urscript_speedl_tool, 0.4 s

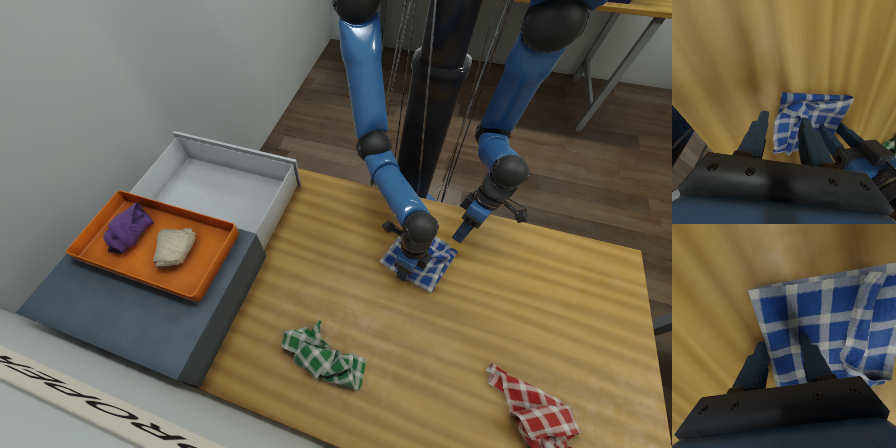R 168 871 398, 0 100 0, 59 0 81, 46. L 322 802 475, -24 96 -15, -62 -27 -74, 43. Base. Camera 885, -3 84 54, 100 4 0

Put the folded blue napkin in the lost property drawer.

speedl(in_tool([0.000, 0.008, -0.003, 0.00, -0.01, 0.00]), a=5) # right
rq_move(148) # right
speedl(in_tool([0.000, 0.000, 0.000, 0.00, 0.00, 0.00]), a=5) # left
rq_move(139) # left
set_base([0.000, 0.000, 0.000])
